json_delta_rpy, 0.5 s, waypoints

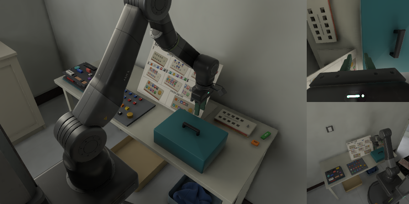R 574 -103 105, 0 0 -100, -100 -4 0, 38. Base. Camera -124 -475 759, 57 54 -62, 68 -73 -1

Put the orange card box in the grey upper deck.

{"arm": {"position": {"x": 52.9, "y": -188.1, "z": -22.6}, "rotation": {"roll": 0.0, "pitch": 0.1, "yaw": 0.5}}, "base": {"forward": 0.0, "left": -0.1, "turn_left": 0.0}}
